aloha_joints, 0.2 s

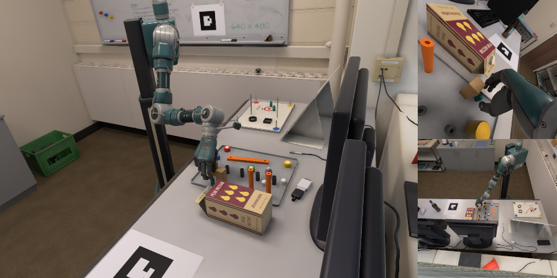R joints -13 23 52 96 -10 -91 66, 189 -647 795, 0 -1 -100, -44 -90 1, 32, tips 15 24 125, 24 70 125, 6 70 126, -10 40 66, -21 39 60. Torso joints 726. Base. Camera 174 -1490 1420, 2 87 -49, 99 -8 -10
[-0.224, 0.408, 0.909, 1.673, -0.171, -1.583, 1.154, 0.33, 0.015, 0.024, 0.125, 0.024, 0.070, 0.125, 0.006, 0.070, 0.126, -0.010, 0.040, 0.066, -0.021, 0.039, 0.060, 0.726, 0.000, 0.000, 0.000]

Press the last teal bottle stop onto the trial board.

[-0.221, 0.409, 0.907, 1.672, -0.173, -1.584, 1.154, 0.33, 0.015, 0.024, 0.125, 0.023, 0.071, 0.125, 0.006, 0.070, 0.126, -0.010, 0.040, 0.066, -0.022, 0.040, 0.059, 0.726, 0.000, 0.000, 0.000]
